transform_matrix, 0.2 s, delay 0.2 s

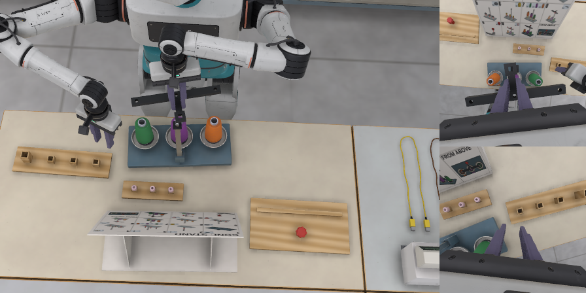R 373 -244 129, 8 -4 -100, -43 -90 0, 36. L 339 -4 334, 14 3 -99, 23 -97 0, 17. Base. Camera 1084 93 1677, -42 2 -91, -4 100 4
right matrix: 0.901 -0.426 0.080 0.373 -0.425 -0.905 -0.037 -0.244 0.088 0.000 -0.996 0.129; gripper: 0.036
left matrix: 0.964 0.227 0.138 0.339 0.226 -0.974 0.029 -0.004 0.141 0.003 -0.990 0.334; gripper: 0.017
base: 0.000 0.000 0.000

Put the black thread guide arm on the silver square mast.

right matrix: 0.901 -0.426 0.080 0.373 -0.425 -0.905 -0.037 -0.244 0.088 -0.001 -0.996 0.129
left matrix: 0.987 0.083 0.140 0.337 0.082 -0.997 0.010 -0.009 0.140 0.001 -0.990 0.319; gripper: 0.009
